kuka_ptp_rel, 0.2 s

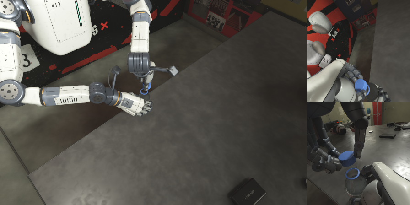R joints 52 30 -75 93 -126 29 -115, 464 82 63, -17 71 -68, 97 23 -1, 46, tips 15 15 124, 21 75 125, 3 77 125, -13 72 122, -28 72 109. L joints 102 -2 -118 49 112 -114 169, 472 88 167, 0 1 -100, 58 -82 -1, 24, tips 14 -27 124, 22 -65 126, 3 -66 125, -12 -60 122, -28 -61 109. Torso joints 737. Camera 853 -321 757, -40 48 -78, 70 71 8

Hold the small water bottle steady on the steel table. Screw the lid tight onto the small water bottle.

R: GRIP(31.8)
L: PTP_REL {A1 0.03, A2 0.27, A3 0.14, A4 0.90, A5 0.11, A6 0.20, A7 0.67}
L: GRIP(9.1)
